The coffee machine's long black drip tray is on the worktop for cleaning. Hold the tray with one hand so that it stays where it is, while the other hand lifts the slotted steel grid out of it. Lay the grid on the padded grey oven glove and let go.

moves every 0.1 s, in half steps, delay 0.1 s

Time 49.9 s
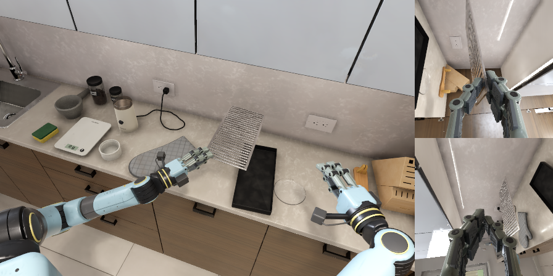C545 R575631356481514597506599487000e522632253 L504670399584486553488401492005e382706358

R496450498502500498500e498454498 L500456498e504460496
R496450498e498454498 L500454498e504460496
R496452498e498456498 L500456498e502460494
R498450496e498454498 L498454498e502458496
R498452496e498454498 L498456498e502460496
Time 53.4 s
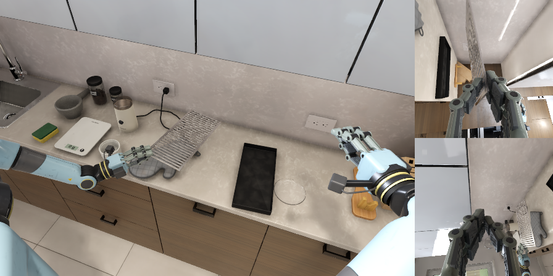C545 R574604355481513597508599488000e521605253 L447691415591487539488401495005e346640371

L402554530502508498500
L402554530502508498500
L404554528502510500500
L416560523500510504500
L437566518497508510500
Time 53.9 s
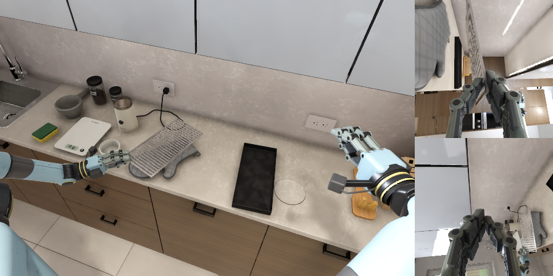C545 R574604355481513597508599488000e521605253 L424706422596490527490401497005e344649364

L463568512497502514500
L484564505497498518500
L496556500497498522500
L498550500494498530500
L498540500492500532500
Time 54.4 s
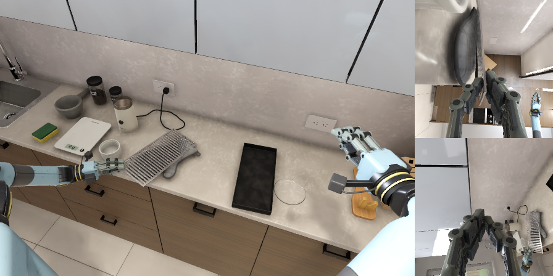C545 R574604355481513597508599488000e521605253 L419722423596508526508400501005e346655361

L500532500490500529500
L500518500493500520500
L500508500497500510500
L500500500500500504500
hold
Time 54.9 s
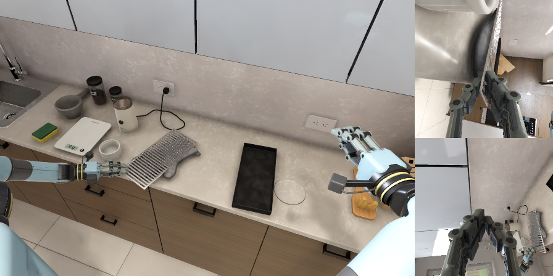C545 R574604355481513597508599488000e521605253 L419726423594523526522403506005e345651363

L500500500500500502500
L500500500498500502516
hold
hold
hold
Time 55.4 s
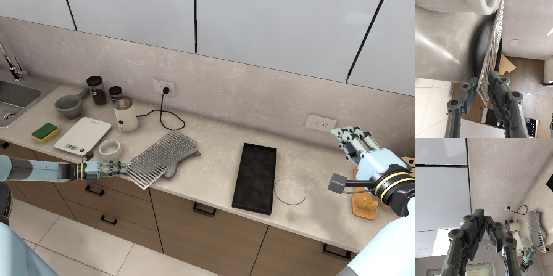C545 R574604355481513597508599488000e521605253 L419726423594524526523403507022e345650364

L496498500
L484500503
L469500508
L451498513
L443488514
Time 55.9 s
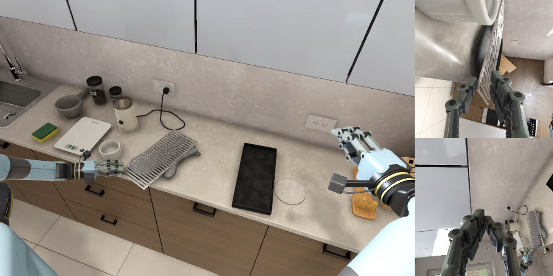C545 R574604355481513597508599488000e521605253 L414726425594524526523403507022e345650364

L447456513
L461428509
L478430505
L488450503
L494474502
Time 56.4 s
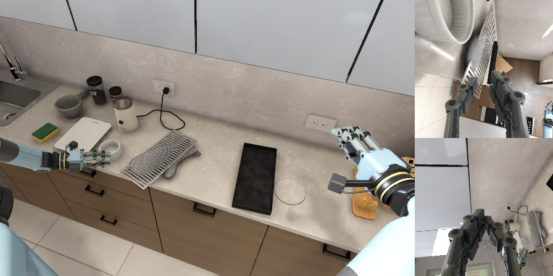C545 R574604355481513597508599488000e521605253 L404714427593525526524403507022e344631373

hold
L500498498
hold
L500498498500500500504
L520498505500498502500
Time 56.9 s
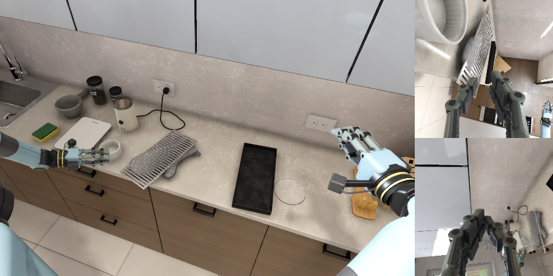C545 R574604355481513597508599488000e521605253 L404713427594524526523403507023e344629374

L549496515500496504500
L585496524500492506500
L604496527500488506500
L615494526497486508500
L615492524497486508500
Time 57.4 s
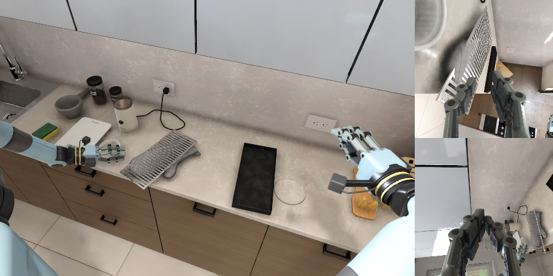C545 R574604355481513597508599488000e521605253 L425712433590529532527404510026e351627379

L615494520499486508500
L615494518500486506500
L615494514500488506500
L616494510500490506500
L618494504500490506500
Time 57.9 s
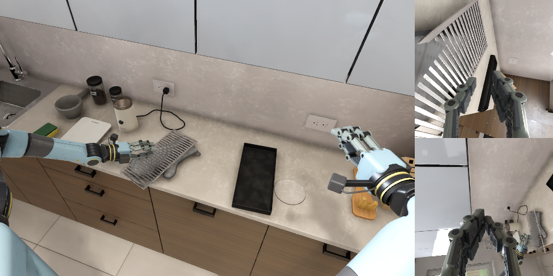C545 R574603355481513597508599488000e521605253 L454710437585534541531406513026e354643375

L620494500498492506500
L621494496498492506500
L621496494498494506500
L619496492498494504500
L619496488496496504500
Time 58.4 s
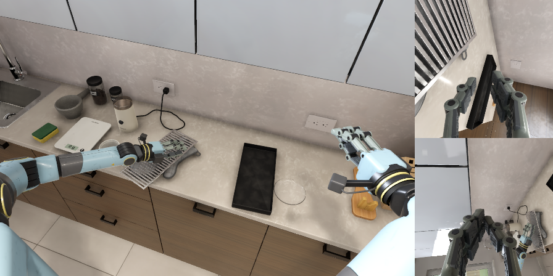C545 R574604355481513597508599488000e521605253 L484709436580538546534408517026e373668368

L619498486496496506500
L621498486496496506500
L621498484496498506500
L620500480496498506500
L618504478495500508500
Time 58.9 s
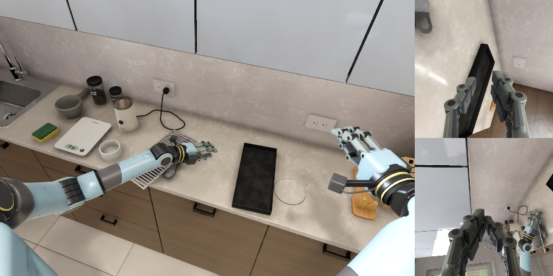C545 R574604355481513597508599488000e521605253 L514708433578543546538410521026e404680360

L618508476493500508500
L612520475491502513500
L602538477487502521500
L575548483484502525500
L541550489484500523500
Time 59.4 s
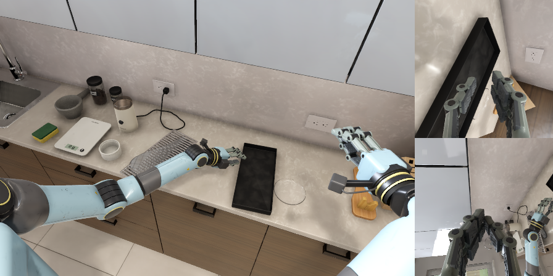C545 R574604355481513597508599488000e521605253 L540714428572557541550418528026e436672357

L510548495489500517500
L498544496
L496530502
L493516508
L487506517
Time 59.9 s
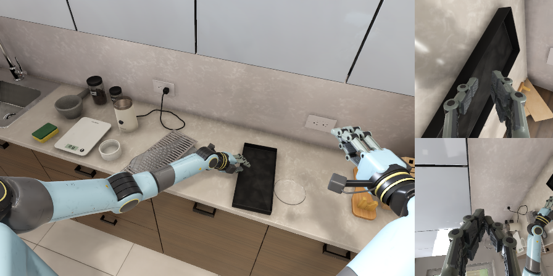C545 R574603355481513597508599488000e521605253 L541723428567564538556423531024e443667358

L480502525
L474500532
L469500538
L469500538
L474500534
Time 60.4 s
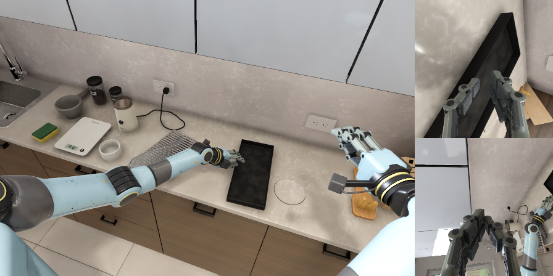C545 R574603355481513597508599488000e521605253 L535723436567564538556423532024e441665362

L480500527
L487500519
L491500511
hold
hold
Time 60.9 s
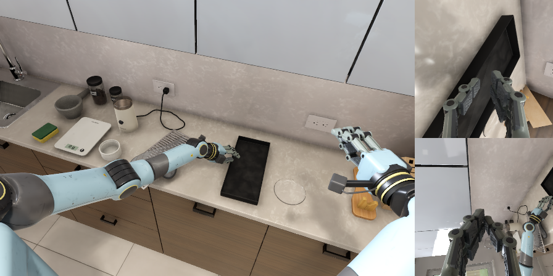C545 R574604355481513597508599488000e521605253 L532724441567564538556423532023e441662365

hold
L494498502
L490498503
L488500503
L492498501
L498480500
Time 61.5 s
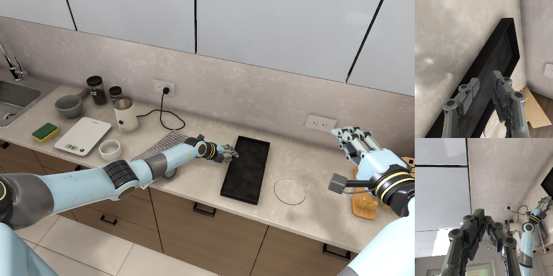C545 R574603355481513597508599488000e521605253 L530723441567564538556423532023e439663365

L500458498
L483438489504500494500
L461428477509500487500
L442428468509500483500
L440434464509500483500
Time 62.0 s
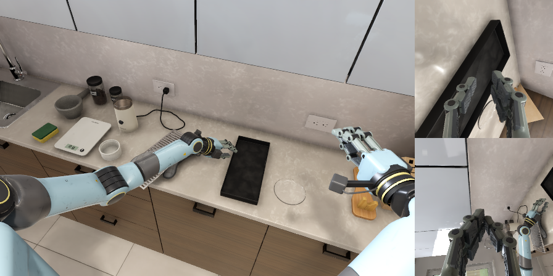C545 R574604355481513597508599488000e521605253 L525711438570559540552419529026e422674364

L460458473507502488500
L485484487502502494500
L500496498
hold
hold
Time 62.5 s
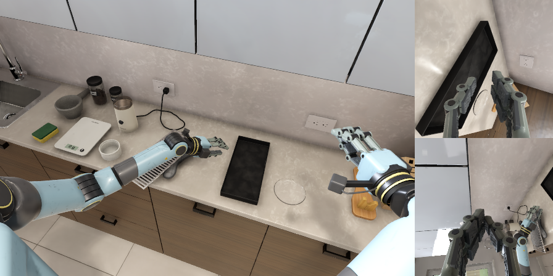C545 R574604355481513597508599488000e521605253 L519704434574553542546415526026e412676363

hold
hold
L498498500
L496498500
hold
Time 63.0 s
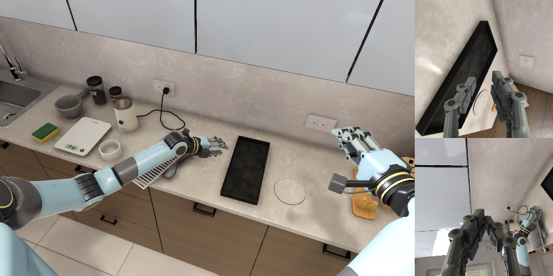C545 R574604355481513597508599488000e521605253 L518704434574553542546415526026e412676363

hold
hold
hold
hold
hold
